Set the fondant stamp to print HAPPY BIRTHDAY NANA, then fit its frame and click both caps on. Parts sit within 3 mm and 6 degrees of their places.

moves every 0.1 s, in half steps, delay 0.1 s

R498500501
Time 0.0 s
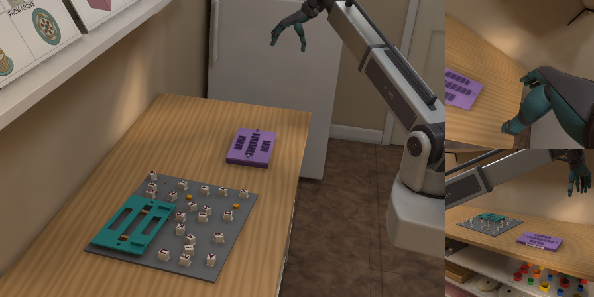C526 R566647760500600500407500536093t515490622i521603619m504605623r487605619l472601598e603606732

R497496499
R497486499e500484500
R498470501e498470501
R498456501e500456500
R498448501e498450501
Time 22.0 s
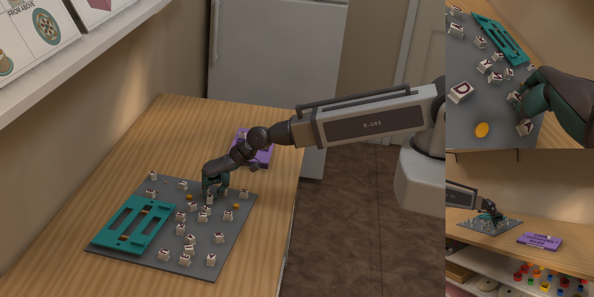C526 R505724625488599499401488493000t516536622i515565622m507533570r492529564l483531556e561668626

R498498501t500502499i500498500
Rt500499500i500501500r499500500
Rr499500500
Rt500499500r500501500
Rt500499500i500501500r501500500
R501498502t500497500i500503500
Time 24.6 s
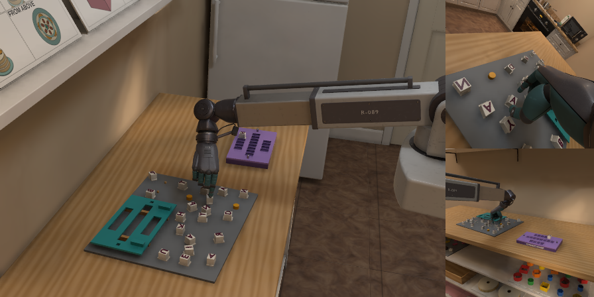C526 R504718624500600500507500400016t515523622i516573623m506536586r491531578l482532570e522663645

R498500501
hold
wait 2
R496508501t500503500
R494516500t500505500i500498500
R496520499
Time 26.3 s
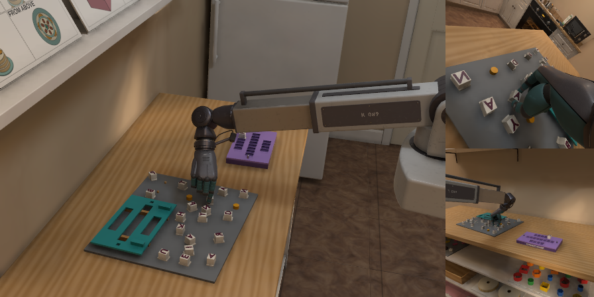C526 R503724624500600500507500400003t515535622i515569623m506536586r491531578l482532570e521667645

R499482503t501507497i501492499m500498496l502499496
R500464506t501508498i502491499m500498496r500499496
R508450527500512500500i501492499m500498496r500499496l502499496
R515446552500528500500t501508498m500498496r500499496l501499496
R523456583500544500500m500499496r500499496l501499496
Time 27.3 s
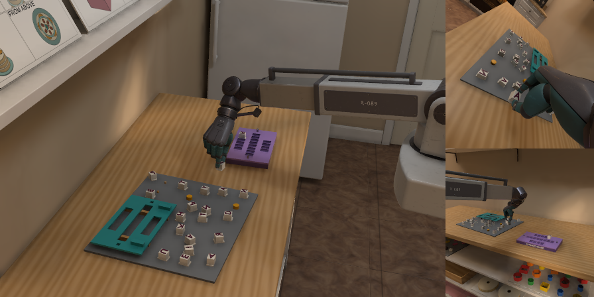C526 R512710659500600499447500415000t515535622i515568623m507532575r492528568l483530559e545655672

R534500619502564499500
R534500618502564499500m500500497r500500497l501501499
R532502618502562499500
R533502620502562499500m500501498r500500497l500501499
R532502618502562499500
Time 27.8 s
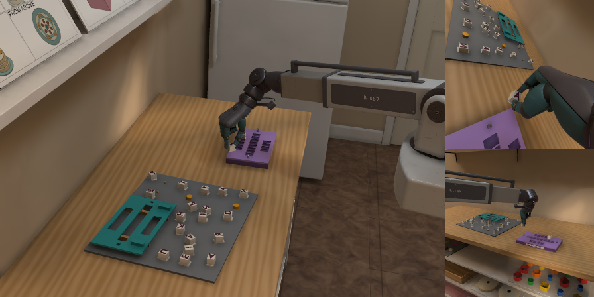C526 R521710690500600499409500458000t515535622i515568623m507532571r492528565l483531557e563655690

R531502616502562499500
R528502609502556499500
R526504597504550499500
R520508580504544499500
R517514566502536499500
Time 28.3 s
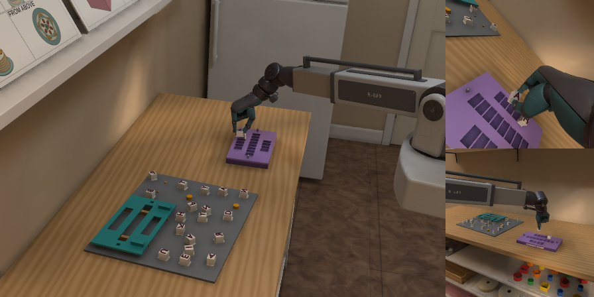C526 R529710717500600499400500506000t515535622i515568623m507532570r492529564l483531556e573655701

R510518545502524499500
R506520528502514499500
R502514512
hold
hold
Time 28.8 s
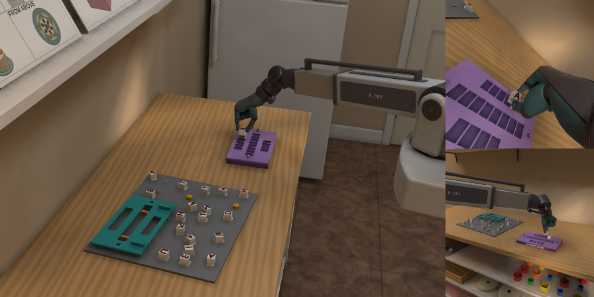C526 R531714724501600500402501518000t515535622i515568623m507532570r492529564l483531556e574658704

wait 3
R497500499
R497500499500502500500
hold
hold
R499506503499502503500
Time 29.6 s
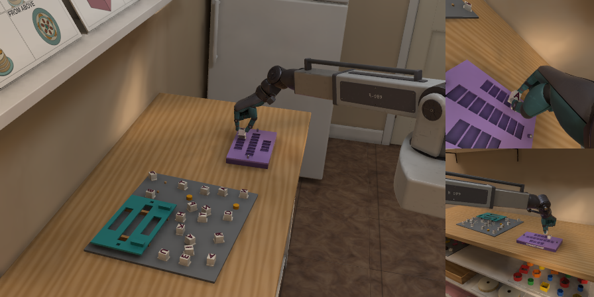C526 R530714724501600500402500519000t515535622i515568623m507532570r492529564l483531556e574658704

R499512504499502504500
R499518504499502504500
R499520503
R500520500
R499518498
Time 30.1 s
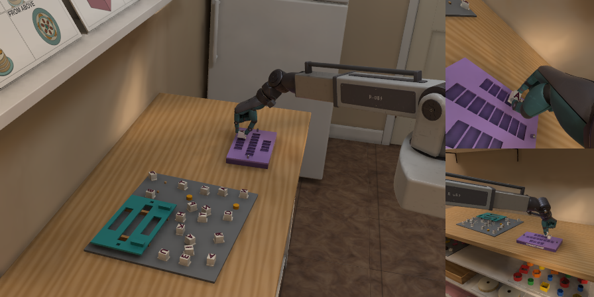C526 R530718724498600500402498520000t515535622i515568623m507532570r492529564l483531556e575663704

R498514501
R498510501
R500508500
R500508500
R498504501
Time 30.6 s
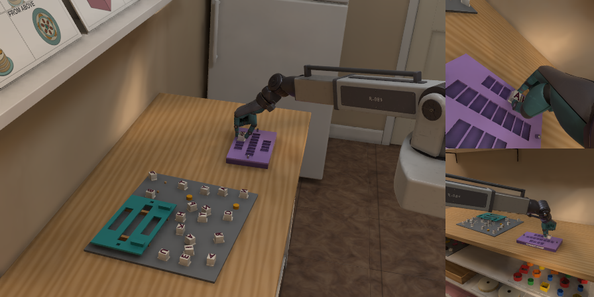C526 R530721724498600500402498520000t515535622i515568623m507532570r492529564l483531556e575665704

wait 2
Rt500506498i501494499
R498498501t500502500i500498500
Rt500499500i500501500r500501500
Rr500501500
Rt500499500i500501500r500499500
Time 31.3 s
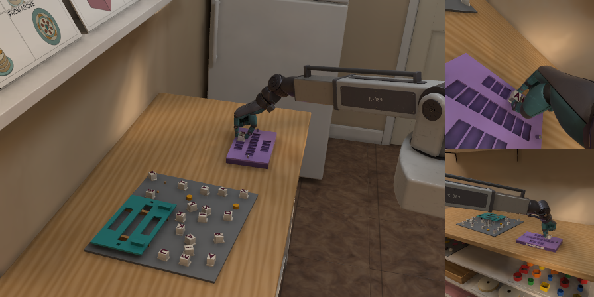C526 R530721724498600500402498520002t515534622i515569623m507533570r492529565l483531556e575665704

Ri500501500r500499500
Rt500496500i500503500m500500501
Rt500492500i500505500m500500503r500500503l500499504
Rt500491500m500502506r499501506l500500508
Rt500493500i500502500m500501507l500500506
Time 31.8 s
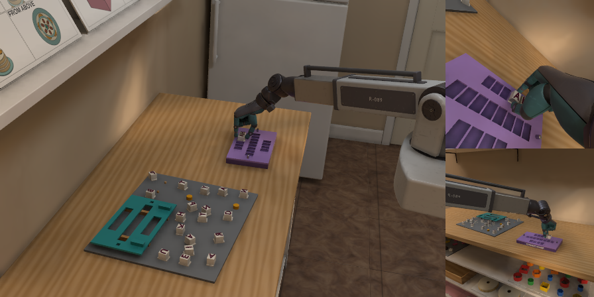C526 R530721724498600500402498520009t515528622i515573623m507533572r492528567l483531558e575665704

Ri500499500m499503511r499503506l500501508
R500496500i500498500r500502506l500501505
R500478500i500498500m500502507r500501505l499501504
R497462491499506498500m500501504l500501502
R485454463499522498500r500500502l500501504
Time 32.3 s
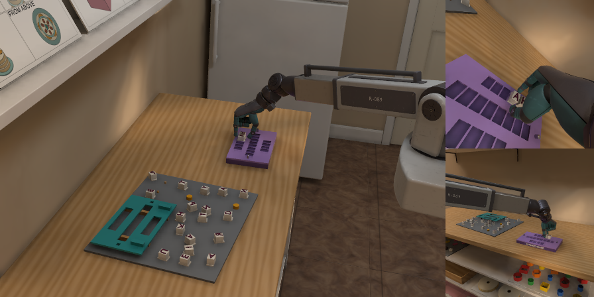C526 R530718724498600500402498521016t515523622i515573623m506536585r492531577l482532567e575661703

R474458433500540500500
R468472412500554500500l500500502
R463486398500560500500l500500501
R460494395500562500500
R460498395500564500500
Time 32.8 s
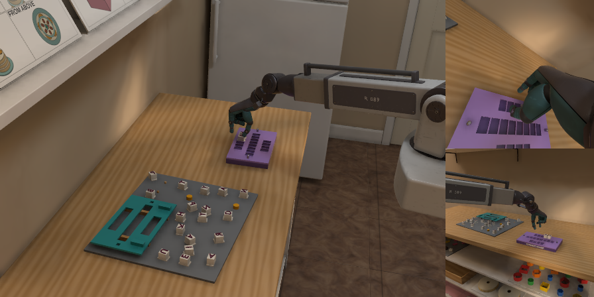C526 R523710703499600500420499559016t515523622i515572623m506536586r492531579l482532570e566655671

R461500397500564500500
R459500398500564500500
R459500398500564500500
R461500397500564500500
R462500399497564499500
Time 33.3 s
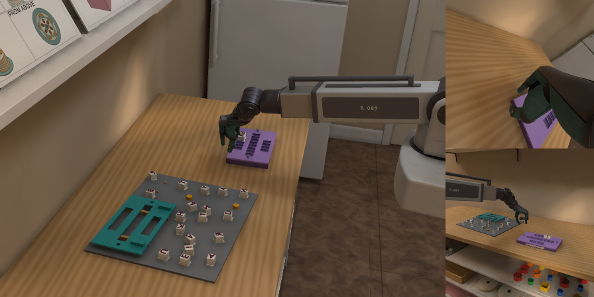C526 R513710675499600501465498594016t515523622i515572623m506536586r492531579l482532570e548655639

R462500399497564499500
R461502397497564499500
R461502397497564499500
R461502397497564499500
R461502397495564498500
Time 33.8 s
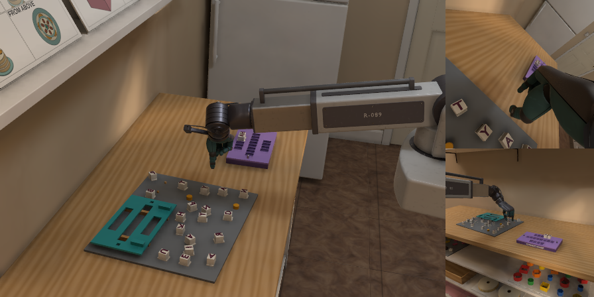C526 R503710647499600502523498597016t515523622i515572623m506536586r492531579l482532570e523655615

R462504399495564498500
R463508403496562499500
R466514410496556499500
R470520422495550498500
R475528441495540498500
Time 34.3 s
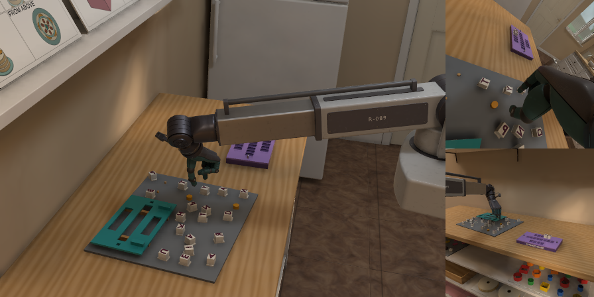C526 R494711621499600502570499572016t515523622i515572623m506536586r492531579l482532570e501658598

R481532458496528499500
R489530476496518499500
R497524491
R500514500
hold
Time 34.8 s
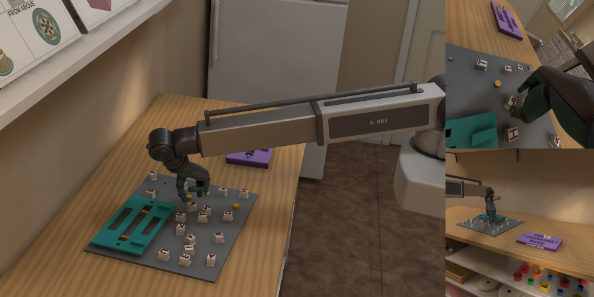C526 R491718612500600500582500557016t515523622i515572623m506536586r492531579l482532570e495663596

R499500503500500500500
hold
R500502500t500503500i500493500
R499510498t500506500i500490499
R499516498
R499518496t500505499i501495499
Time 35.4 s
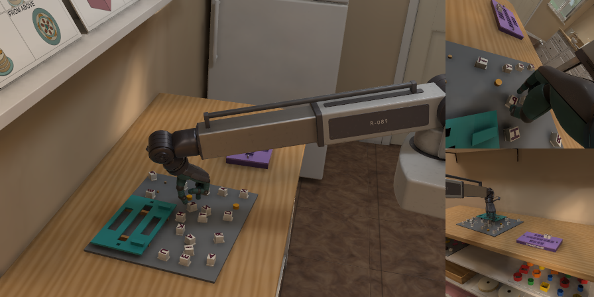C526 R491720612500600500582500558008t515527622i515565623m506536586r492531579l482532570e495665595

R499518496t500505499i501495499
R499516498t500504500i500502500
R500512500t500501500r500500499
R501508502t501506498i500496499m500499498r500500497l501500498
Rt501507497i501492498m500498496r500499496l501499496
